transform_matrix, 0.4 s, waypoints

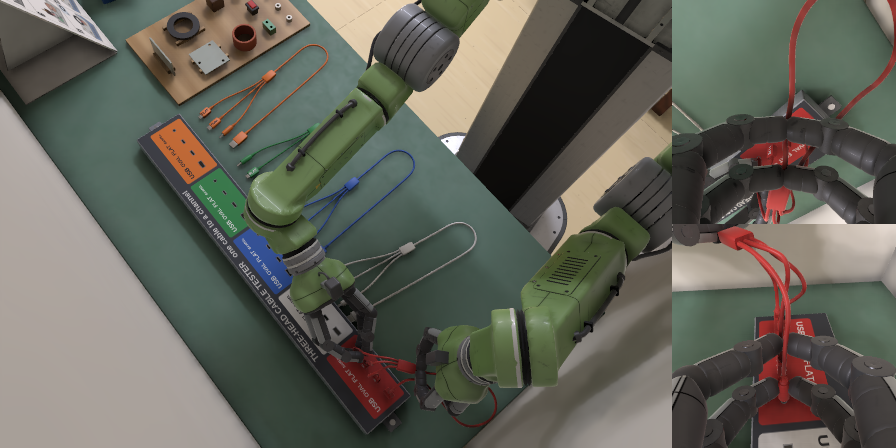R 609 -26 68, 28 85 -45, 95 -30 2, 0, tips 19 -8 145, 18 7 145, -18 10 147, -18 -11 147. L 582 79 122, 9 -15 -98, 86 52 0, 0, tips 18 7 132, 18 -4 132, -18 -6 132, -18 6 132. Base. Camera 782 -5 980, -32 -17 -93, -61 79 6
right matrix: 0.120 0.953 0.278 0.609 0.434 -0.302 0.849 -0.026 0.893 0.019 -0.450 0.068; gripper: 0.000; thumb: 0.019 -0.008 0.145; index: 0.018 0.007 0.145; middle: -0.018 0.010 0.147; ring: -0.018 -0.011 0.147
left matrix: -0.510 0.855 0.094 0.582 0.842 0.519 -0.148 0.079 -0.175 0.003 -0.984 0.122; gripper: 0.000; thumb: 0.018 0.007 0.132; index: 0.018 -0.004 0.132; middle: -0.018 -0.006 0.132; ring: -0.018 0.006 0.132
base: 0.000 0.000 0.000

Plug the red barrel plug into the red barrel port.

right matrix: 0.123 0.953 0.276 0.607 0.435 -0.302 0.848 -0.025 0.892 0.016 -0.452 0.056; thumb: 0.019 0.023 0.123; index: 0.018 -0.034 0.110; middle: -0.018 -0.038 0.107; ring: -0.018 0.037 0.108
left matrix: -0.510 0.855 0.093 0.582 0.842 0.519 -0.147 0.079 -0.174 0.003 -0.985 0.122; thumb: 0.019 -0.021 0.104; index: 0.018 0.033 0.089; middle: -0.018 0.034 0.089; ring: -0.018 -0.032 0.089
base: 0.000 -0.001 0.000
